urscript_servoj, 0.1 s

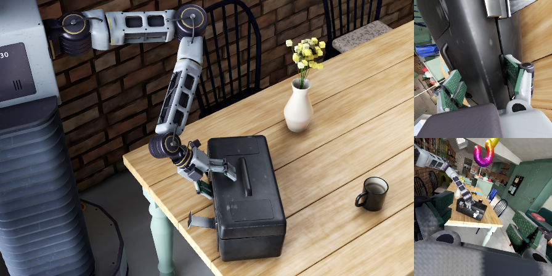R joints 27 23 -2 114 -73 82 -43, 508 -97 502, 1 100 -7, 100 0 3, 112. L joints 66 87 -95 119 30 -84 33, 454 571 158, 24 66 -71, -17 -69 -70, 91. Torso joints 407. Camera 1695 103 1621, -68 23 -69, 34 94 -2
servoj([0.4697, 0.3935, -0.0349, 1.9828, -1.2709, 1.4355, -0.7527]) # right
rq_move(0) # right
servoj([1.1473, 1.5135, -1.6564, 2.0846, 0.5301, -1.4614, 0.5794]) # left
rq_move(47) # left
set_torso([0.407])

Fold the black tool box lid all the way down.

servoj([1.1390, 1.5041, -1.6605, 2.0908, 0.5188, -1.4676, 0.5990]) # left
